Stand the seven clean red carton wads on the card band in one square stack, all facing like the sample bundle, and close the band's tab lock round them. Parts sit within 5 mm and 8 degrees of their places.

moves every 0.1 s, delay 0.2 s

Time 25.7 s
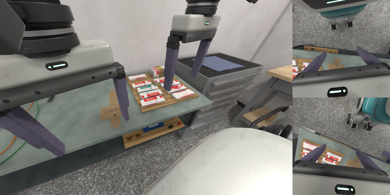C540 R531544322500600500419500441128e600494300 L473551280500600500419500441128e412495237

hold
B504500503
B514500510
B527500519
B540501528
R498501502 B550502535
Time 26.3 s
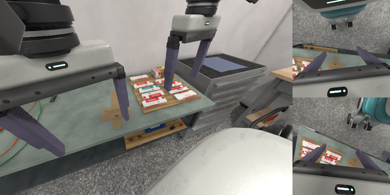C540 R531543322500600500419500441128e601495299 L473551280500600501419500441128e412495237

R498500501 B557502539
B560502542
L499500500 B560502543
B557502541
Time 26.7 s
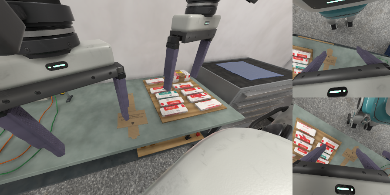C540 R530543322500600500419500441128e600494300 L473551280500600500419500441128e412495237

B551502536
B542502530
B531501522
B518500512
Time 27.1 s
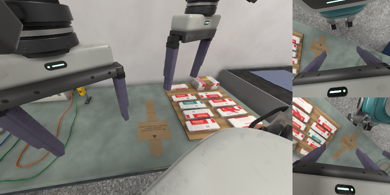C540 R531544322500600500419500441128e603494297 L473551280500600500419500441128e414495236

L502499499 B506500501
B502500488
B505500473
R501501501 B511500458
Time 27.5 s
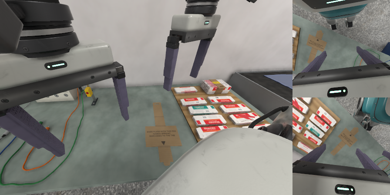C540 R531543322500600500419500441128e600494301 L473551280500600500419500441128e412495236

L500501502 B516499445
R501500500 B518499436
B519499432
L501500500 B518499431
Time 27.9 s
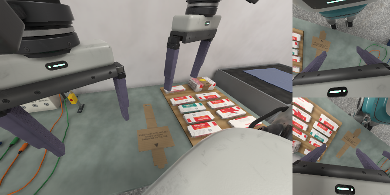C540 R531544322500600500419500441128e599495302 L473551280500600500419500441128e412495234

R500500500 B517499435
B516499442
B513499453
B509500466
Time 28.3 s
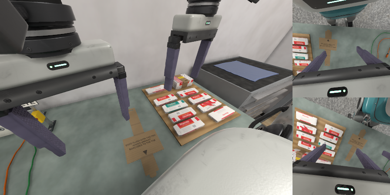C540 R531544322500600500419500441128e599495302 L473551280500600500419500441128e412495234

B504500482
R499500499 L499500499
R499500500 L499500499
hold
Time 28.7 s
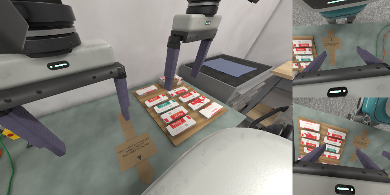C540 R531544322500600500419500441128e601495300 L473551280500600500419500441128e412495237

hold
hold
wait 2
R501500502500502501500
R503499505500504502500
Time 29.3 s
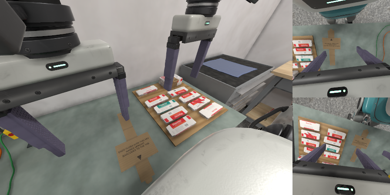C540 R531544322500600500419500441128e600495300 L473551280500600500419500441128e412495237

R506499507500506502500e506504497
R507499509499507503500e507504495
R508499510499509504500e509506495
R510499512499511504500e510508495
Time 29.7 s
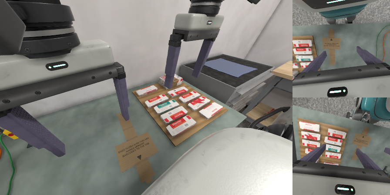C540 R533543324497600500415497447128e602496300 L473551280500600500419500441128e412495237

R512500514499512505500e511510495
R513501516499513506500e513513495
R514502517498514506500e513515496
R516504518497516506500e512516496
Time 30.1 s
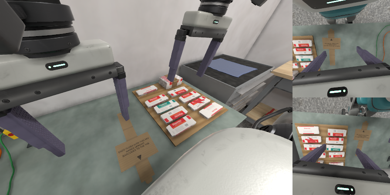C540 R537543330489599499408490462128e607500298 L473551280500600500419500441128e412495237

R517506519497516507500e512518496
R516508519496516507500e512519497
R516511518495517507500e510521500
R515514519494517507500e509523501
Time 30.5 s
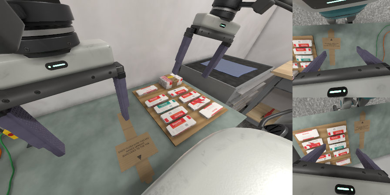C540 R544545338478597498404478485128e612507296 L473551280500600500419500441128e412495237

R513517519493516507500e507524503
R511519519492516506500e505525505
R508522518491515505500e502525508
R505524518491514505500e500524509
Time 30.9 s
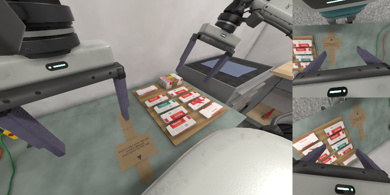C540 R550552346466594495407467513128e617518296 L473551280500600500419500441128e412496237

R502525517491513504500e498522510
R499526516491512502500e495522514
R495527516491511501500e493521516
R491526516491511500500e491516516
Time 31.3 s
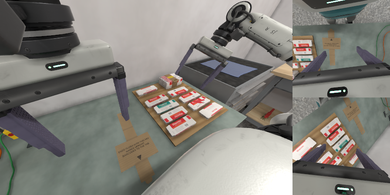C540 R552562354457590490415464537128e617528300 L473551280500600500419500441128e412495237

R490525515491510498500e488514517
R489523515492508497500e486512518
R488521515493508496500e485507518 Le500499499
R488518514495508494500e485503517
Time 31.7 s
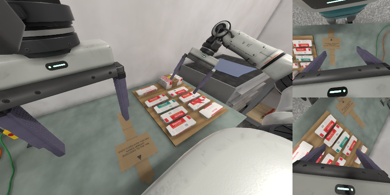C540 R548573361456588484422471555128e612536307 L473551280500600500419500441128e412495237

R488515516496508492500e482499518 Le500501500
R490513516496507492500e481496517
R493510516498507492500e484493514 Le499499500
R496507515499508491500e485490512 Le500499499
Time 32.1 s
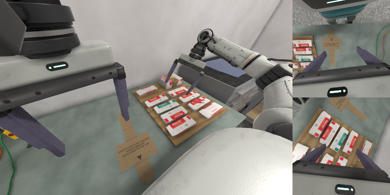C540 R543581367462591481426483565128e605538315 L473551280500600500419500441128e412495237

R499502516501508490500e484488512
R501500517502507490500e486487509
R503498517502507490500e486485508
R506495516503508490500e489485505
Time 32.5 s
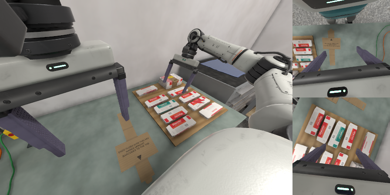C540 R542583374473595484432494573128e598534321 L473551280500600500419500441128e412495237

R508492515504508491500e491485504
R509491515504507492500e491487504
R510490514504507492500e492486502
R510490513504506493500e493486501
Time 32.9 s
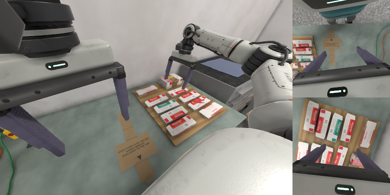C540 R545580381485598490441499581128e593528324 L473551280500600500419500441128e412495237

R510490511504506494500e495486500
R510491509503505494500
R508491508503504495500
R507493507503503497500
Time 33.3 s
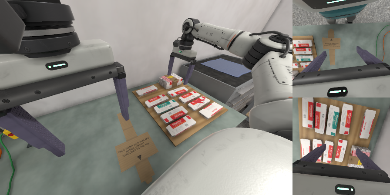C540 R549576387495600497449500586128e590522325 L473551280500600500419500441128e412495237

R505495504502503498500e499494499
R503497502
hold
hold
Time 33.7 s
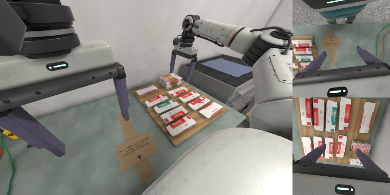C540 R552573389500600500453500588128e588519325 L473551280500600500419500441128e412495237

hold
R500507500500500500460 L498501499499496501460
R500515500500500500460 L495502499499492502460
R500524500500500500460 L493504498498487503460
R500530500 L492505496497483503500
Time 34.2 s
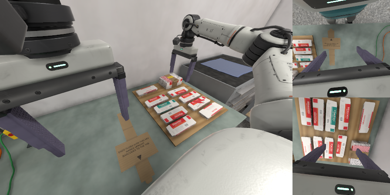C540 R552574389500600500453500588128e588519325 L472551280500600500421500439128e412495237

R501532500500500500460 L493505495496482503460
R500532500500500500469 L494505494496481503460
R500531500 L495505493496481503460
R500529500 L496506492496482503460
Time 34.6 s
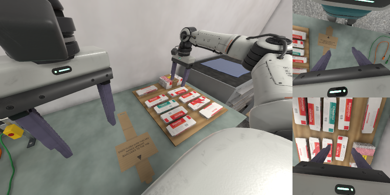C540 R552586389500600500453500588085e590523325 L469553278496600495437493423088e413494236

R500523500 L499505493496482502467
R500516500 L501505492495482501500
R500508500 L502505492495482501500
L503505492495482501500e503496499
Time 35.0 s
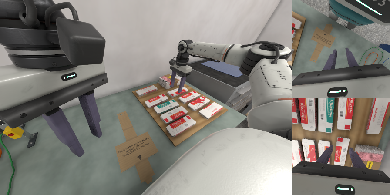C540 R552599389500600500453500588068e591527325 L468555275494599487462486409032e414493236

L505505493495482501500
L506505493495482501500
L508505494495481500500
L510505494496481500500
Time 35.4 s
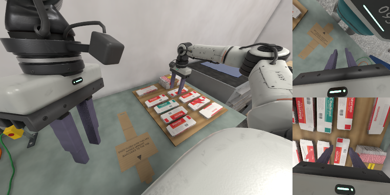C540 R552601389500600500453500588068e591528325 L469558272498598478489478403032e415492236

L511505495496482499500
L513505496495482499500
L514505498495482499500
L515505500495482498500e503499501
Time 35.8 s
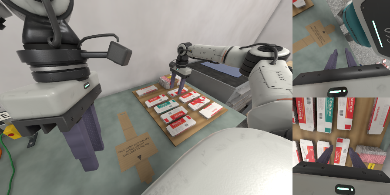C540 R552601389500600500453500588068e591528325 L473560269505596472516472405032e415492236

L516504501496482498500
L517504502496481498500
L518505504496481497500
L518505506496482497500
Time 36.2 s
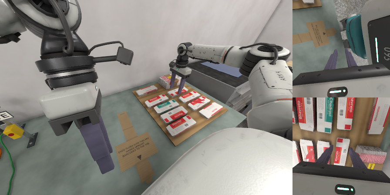C540 R552601389500600500453500588068e591528325 L480562269515593468541464416032e417491237

L519505508497482497500
L520504510497482496500
L519505512497482496500
L519505514497482496500
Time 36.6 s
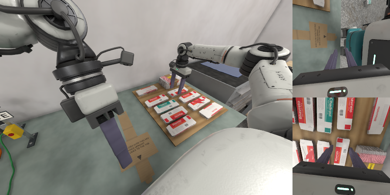C540 R552601389500600500453500588068e591528325 L488564271528591468561458433032e418493239

L518504516498481496500e502500502
L518504518498481495500e502500501
L517505520498482495500
L516505522498482495500
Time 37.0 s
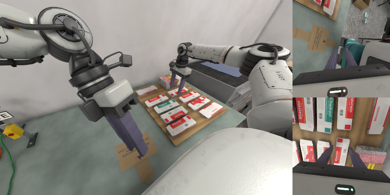C540 R552601389500600500453500588068e591528325 L497566278543587475575450457032e418494241

L515504524499481495500
L513504526500481496500
L512504527500482496500
L511504529500482495500
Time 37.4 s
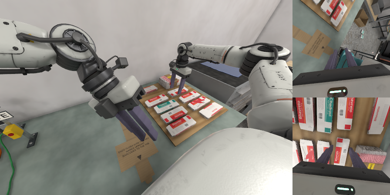C540 R552601389500600500453500588068e591528325 L504568287554583485580444478032e419495242

L509505531500481495500
L506505532500481495500
L504504533501482495500
L502504534502482495500
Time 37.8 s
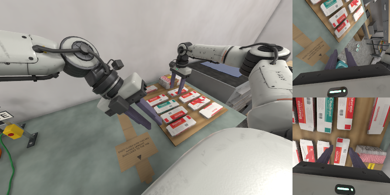C540 R552601389500600500453500588068e591528325 L508570299561579500579439501032e420496244

L500504535502481495500
L498504534502482496500
L497503528502485497500
L496502520501489497500
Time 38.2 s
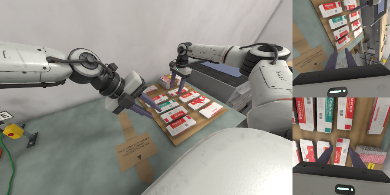C540 R552601389500600500453500588068e591528325 L510572314565574519571432522032e422498246

L498501510501494498500
hold
hold
hold
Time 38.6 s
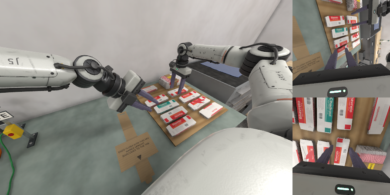C540 R552601389500600500453500588068e591528325 L508573324564570531563429532032e423498247

R499504501e497498502
R498508503e496496501
R498511503501501499500e496499502
R499514501e498504502
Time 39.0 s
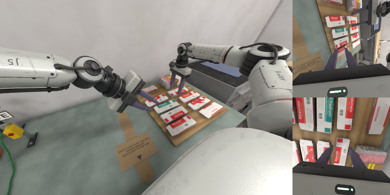C540 R552601389500600500453500588068e591527325 L508573323564571532563429532032e423498247

R500513500500500500500
R500509500
hold
hold
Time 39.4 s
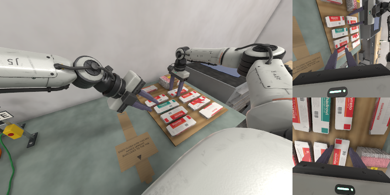C540 R551607390501600500454500589068e589528326 L508573323563571531563429532032e423497246

R500500500500500500487
hold
hold
hold
hold
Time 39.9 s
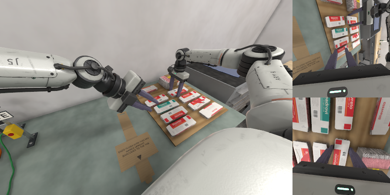C540 R551608390500600500454500589068e589528326 L508573323564571531563429532032e423497246

hold
R500498500
R500491500500500500497
R501481500500501500497
R506470497498504499500
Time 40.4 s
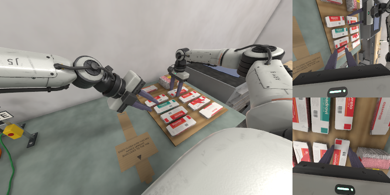C540 R551607390500600500454500589057e589528326 L508573323564571531563429532032e423497246

R510464492496508498500
R510470485494513497500
R509482477493516497500
R506491471492516497500
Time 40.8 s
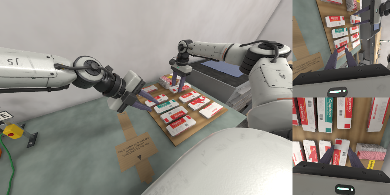C540 R553596388501600497459503591057e590526325 L508573323564571531563429532032e423497246

R503495468492516498500
R499497467491517499500
R497497468491517499500
R494497469491516500500
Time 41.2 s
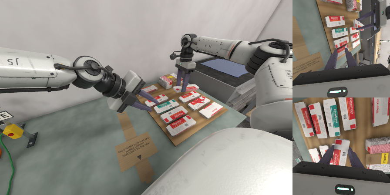C540 R556590377503599486483515597057e594526323 L508573323564571531563429532032e423498246

R492497469492516500500e510502493
R490497470492516500500e509503494
R487496471491517501500e509503493
R485497472491517502500
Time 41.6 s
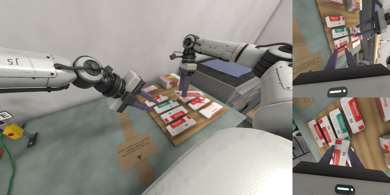C540 R554589363498596473508527596057e599527320 L508573323564571531563429532032e423498246

R484496474492516503500
R482496476492516503500
R480496479492517503500
R479496481492517504500
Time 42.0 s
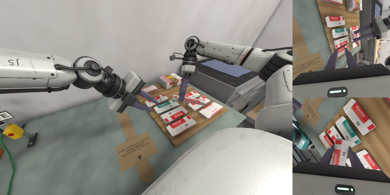C540 R547588350488592463530539587057e603530317 L508573323564571531563429532032e423498247

R478496482493516505500
R477496485493516505500
R476496487493517505500
R475496490494517506500
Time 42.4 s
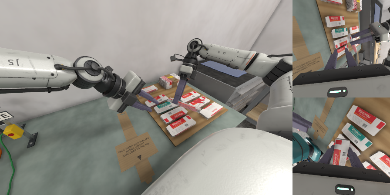C540 R538586342472587458548550572057e607533314 L508573323564571531563429532032e423498247

R475496493494516506500
R476495496494516506500 L500499501
R475495498495516507500
R473495499496515507500 L500500501500500501500
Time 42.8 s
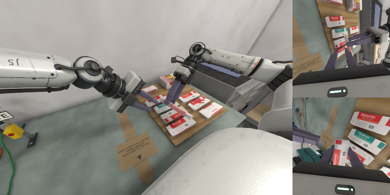C540 R527584337455580459560561553057e610537311 L508573323564571531563429532032e423498247

R471496500497514506500 L499500500
R475496499498509504500
R482497497 L499500500
R491499497
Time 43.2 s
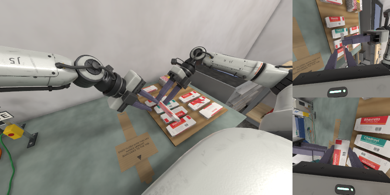C540 R514582336438572468564570533057e611539309 L508573324563571532564430532032e424497247

hold
hold
hold
hold
L506506503
